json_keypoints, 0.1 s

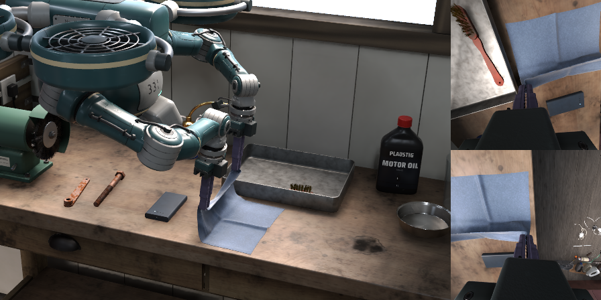R 255 30 970, -13 7 -99, -19 -98 -4, 2. L 258 265 971, -6 -6 -100, -18 -98 7, 2. Camera 831 -1494 1861, -30 86 -42, 94 34 2
{"right": {"points": [271.2, 22.4, 1089.0, 257.6, 41.1, 970.7, 253.4, 19.6, 969.8]}, "left": {"points": [264.6, 272.3, 1091.0, 255.5, 254.2, 972.2, 259.6, 275.7, 970.6]}}

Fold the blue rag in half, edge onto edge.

{"right": {"points": [244.6, 19.7, 1057.8, 228.0, 42.7, 940.5, 223.1, 18.4, 939.1]}, "left": {"points": [233.9, 272.2, 1060.3, 224.3, 252.6, 941.6, 228.9, 277.0, 939.8]}}
